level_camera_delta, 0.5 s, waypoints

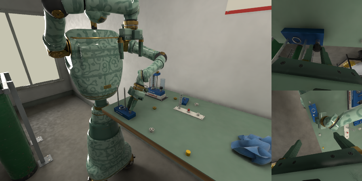R -22 83 661, 0 100 0, 76 0 66, 110. L -40 397 682, -40 89 -24, 52 1 -86, 26. Base. Camera 467, 0 39 92, 100 1 0

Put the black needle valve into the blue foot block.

R500500499 L501504499500626500494 B500500500
